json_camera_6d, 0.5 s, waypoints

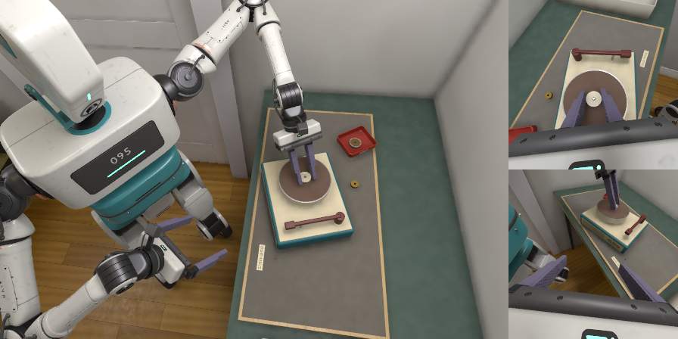R -133 179 828, 53 -10 84, 72 58 -38, 128. L 158 23 946, 25 84 48, -92 36 -15, 36. Base. Camera 963, -6 -50 -86
{"right": {"position": [-0.133, 0.179, 0.828], "rotation": [0.450, -0.810, -0.376, 0.722, 0.578, -0.381], "gripper": 0.128}, "left": {"position": [0.158, 0.023, 0.946], "rotation": [0.294, 0.402, -0.867, -0.923, 0.357, -0.147], "gripper": 0.036}, "base": [0.000, 0.000, 0.000]}

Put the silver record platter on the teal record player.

{"right": {"position": [-0.134, 0.179, 0.828], "rotation": [0.450, -0.810, -0.376, 0.721, 0.578, -0.381], "gripper": 0.128}, "left": {"position": [0.158, 0.025, 0.949], "rotation": [0.293, 0.402, -0.867, -0.923, 0.357, -0.147], "gripper": 0.000}, "base": [0.000, 0.000, 0.000]}
